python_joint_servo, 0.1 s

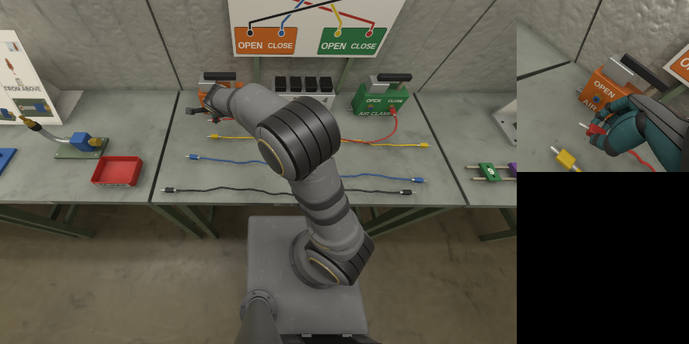R joints -48 28 -14 97 -24 20 63, 507 307 70, 1 21 -98, 100 -2 0, 9, tips 12 29 103, 24 48 104, 3 52 105. Torso joints 505. Base. Head 0 62. Camera 4 160 618, 47 0 -88, 0 -100 0
arm.servo_j([-0.837, 0.496, -0.236, 1.699, -0.418, 0.356, 1.104])
arm.gripper.move(0.009)
arm.move_thumb(0.012, 0.029, 0.103)
arm.move_index(0.024, 0.048, 0.104)
arm.move_middle(0.003, 0.052, 0.105)
torso.move(0.505)
base.move(0.000, 0.000, 0.000)
head.move(0.001, 1.083)

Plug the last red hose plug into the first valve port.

arm.servo_j([-0.978, 0.448, -0.396, 1.748, -0.472, 0.458, 1.337])
arm.gripper.move(0.000)
arm.move_thumb(0.016, 0.054, 0.092)
arm.move_index(0.017, 0.035, 0.098)
arm.move_middle(0.004, 0.043, 0.100)
head.move(0.000, 1.082)
